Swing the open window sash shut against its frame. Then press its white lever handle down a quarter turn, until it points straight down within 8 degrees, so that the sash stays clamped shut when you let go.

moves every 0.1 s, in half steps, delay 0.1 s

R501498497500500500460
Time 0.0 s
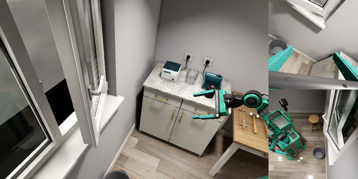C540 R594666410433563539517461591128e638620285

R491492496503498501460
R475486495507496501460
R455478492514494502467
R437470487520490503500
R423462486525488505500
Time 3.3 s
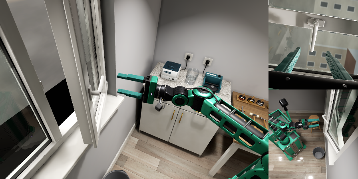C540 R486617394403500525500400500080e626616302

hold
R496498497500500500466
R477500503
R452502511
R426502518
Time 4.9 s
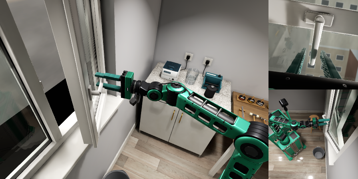C540 R460617401403500525500400500046e611616319

hold
R500498496500500500478
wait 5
R488498495500504500500
R473498496500510500500
R455498496500514500500
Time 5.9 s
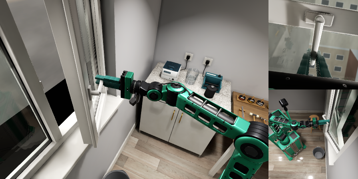C540 R459617401403500526500400500016e610616319

R447498498500518500500
R443498498500518500500
R442498501500518500500
R443498502501518502500
R442498505501518502500
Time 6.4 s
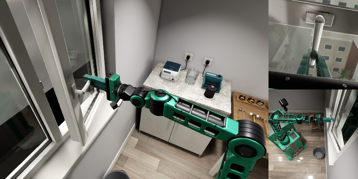C540 R445617402410501543499400500016e602617322

R443498507501516502500
R446498508501516502500
R454498508500512500500
R463498506500510500500
R472498503500506500500
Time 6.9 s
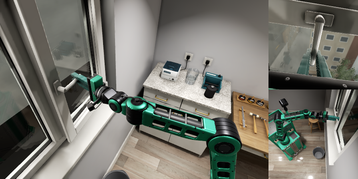C540 R431617405419500558500400500016e585621327

R477498503501504502500
R482498500501502502500
R485498501500502500500
R487498500500502500500
R488498499500502500500
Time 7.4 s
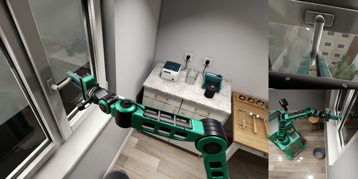C540 R425617407423500563500400500016e577625328

R490498498
R490498498500500500500
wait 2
R492506497498500501500
R494516496495498503500
R493530495486498507500
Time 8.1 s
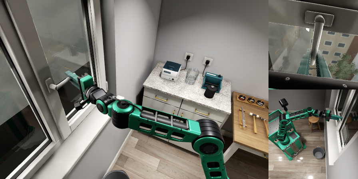C540 R424617407424500565500400500016e574625328

R494544492476498510500
R492556488466498513500
R490560485460498514500
R488560481459498512500
R486560478459498512500
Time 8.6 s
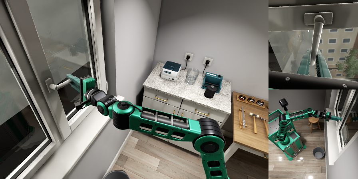C540 R424623407423504564511403519016e575625330

R484558472459498512500
R482556469462498513500
R480554465462496513500
R480550461461496511500
R478548457459496512500
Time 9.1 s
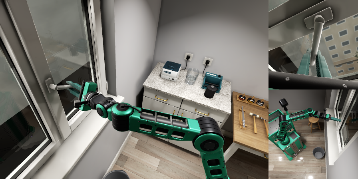C540 R422631403422512561526417549016e575626331

R476546454460496514500
R475542452462494513500
R473538448462494513500
R472536445460494514500
R471532443460494514500
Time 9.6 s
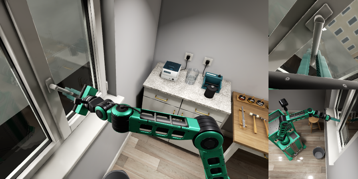C540 R420637398420520556536441572016e575626333

R470526441461494516500
R469524440461494516500
R469518440463494515500
R469514440463494515500
R470510441467492515500
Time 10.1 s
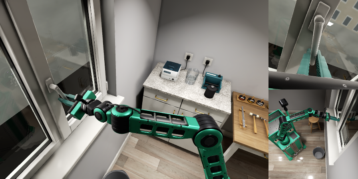C540 R417641391416525549543474587016e575626335

R472506445474492511500
R474504450480494508500
R476502454484494508500
R478502457489492505500
R478502462493492504500
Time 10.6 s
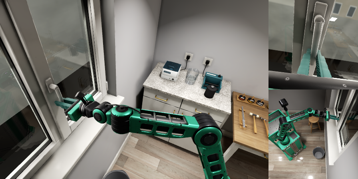C540 R414642386414526544544496590016e575627337

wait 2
R480500465
hold
R481500467
R488500481498496501500
R495498494500500500525
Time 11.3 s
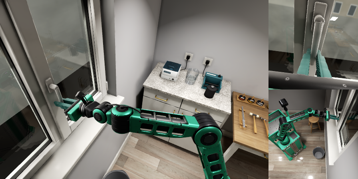C540 R414642385413526543544499590016e576627337

R495498498
hold
R497500499
R505498497500500500529
R523492488
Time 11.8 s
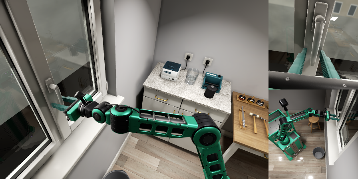C540 R413642385413526543544499590056e575627337

R544486477
R567474463
R580474459
R576474461
R560482469e546488499
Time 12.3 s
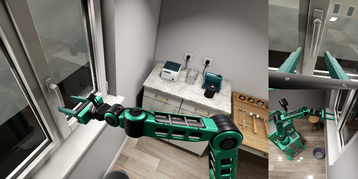C540 R429638378413526543544499590070e589621330

R550484474e536494517
R545484479e530498518
R536486477e521500519
R520492490e506502524
hold
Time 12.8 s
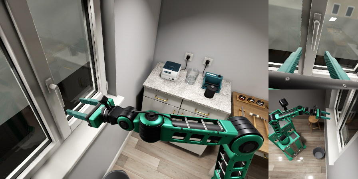C540 R440634372413526543544499590070e602617326

R501500497
hold
R503498496
hold
hold
hold
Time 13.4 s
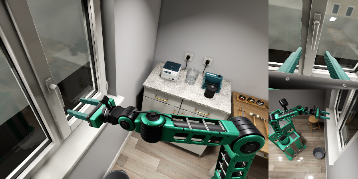C540 R440634372414526543544499590070e603617325

hold
hold
hold
hold
hold
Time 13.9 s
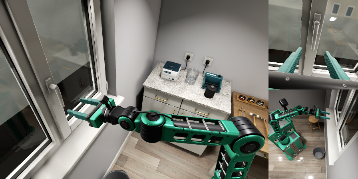C540 R440634372414527543544499590070e603617325

hold
hold
hold
hold
hold
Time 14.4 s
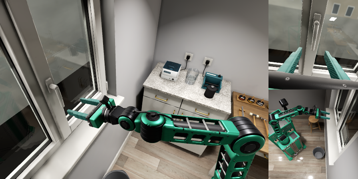C540 R440634372414527543544499590070e603617325

done
